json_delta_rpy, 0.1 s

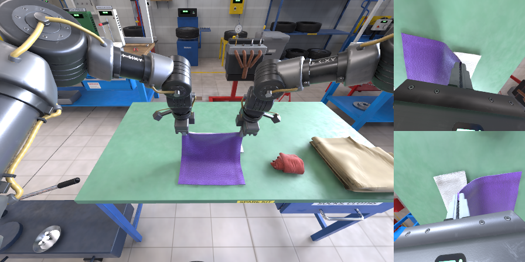R 605 -195 943, 27 0 -96, -96 0 -27, 3. L 602 53 956, 27 0 -96, 96 0 27, 3. Base. Head 0 42. Camera 134 0 1381, 74 0 -67, 0 -100 0

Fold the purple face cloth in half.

{"right": {"position": {"x": -11.3, "y": 1.8, "z": -0.6}, "rotation": {"roll": 0.0, "pitch": -1.3, "yaw": -0.5}, "grip": 0.00}, "left": {"position": {"x": -12.9, "y": 1.9, "z": -3.4}, "rotation": {"roll": 0.0, "pitch": -1.4, "yaw": 0.0}, "grip": 0.04}}
